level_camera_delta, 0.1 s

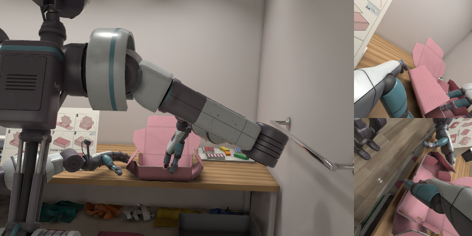R 60 466 1475, 52 83 21, -85 48 20, 27, tips 89 107 107, 43 152 141, 7 158 151. L -202 494 1505, 94 34 -4, -5 0 -100, 119, tips 21 44 130, 30 -160 131, 6 -160 132. Base. Camera 1329, 1 17 98, 100 -3 0

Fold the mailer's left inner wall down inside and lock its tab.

R501520499499501498502t500501500i500500500m500504498 L517509503500500500500t500500500i500500500m500500500 B500500500
